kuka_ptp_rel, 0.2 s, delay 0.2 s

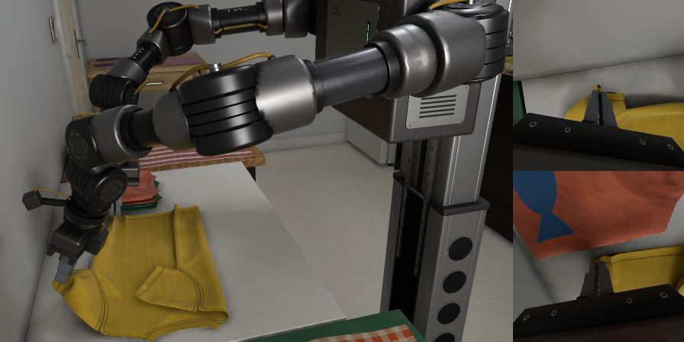R joints 87 17 -120 71 -56 1 57, 622 -202 33, 12 0 -99, -99 -1 -12, 4. L joints 83 12 -106 64 -50 -12 118, 704 100 76, 40 -15 -90, -38 -93 -1, 4. Torso joints 796. Base. Camera 557 874 574, -24 -89 -40, -96 27 -2

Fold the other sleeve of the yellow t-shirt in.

R: PTP_REL {A1 0.39, A2 1.74, A3 0.43, A4 4.72, A5 0.73, A6 -4.11, A7 2.06}
R: GRIP(0.0)
L: PTP_REL {A1 0.57, A2 3.14, A3 1.16, A4 8.43, A5 -0.97, A6 -4.61, A7 3.59}
L: GRIP(6.0)
